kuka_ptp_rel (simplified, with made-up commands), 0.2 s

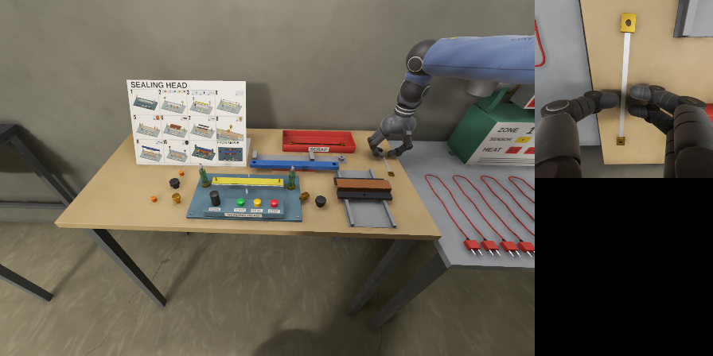R joints 111 52 -123 86 -75 14 42, 821 -520 13, 0 0 -100, 18 98 0, 14, tips 0 -19 158, 15 18 160, -15 18 160. Torso joints 603. Base. Head -4 43. Camera 139 -13 574, 72 -5 -69, -7 -100 0

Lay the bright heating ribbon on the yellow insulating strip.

PTP_REL {A1 -0.42, A2 0.00, A3 0.04, A4 -0.02, A5 0.32, A6 -0.22, A7 0.07}
GRIP(13.9)
